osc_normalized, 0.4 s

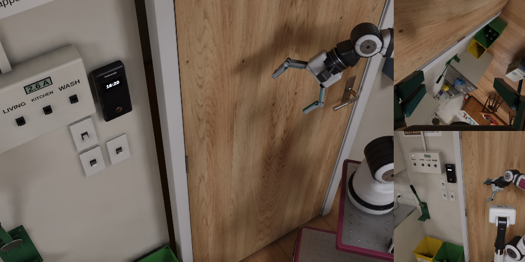R 540 28 1421, 68 25 -69, -73 34 -59, 120. Camera 520 1027 2448, 18 -61 -77, -97 -25 -3

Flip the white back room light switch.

[0.302, 0.347, -0.206, -0.401, -0.111, 0.186, -1.00]
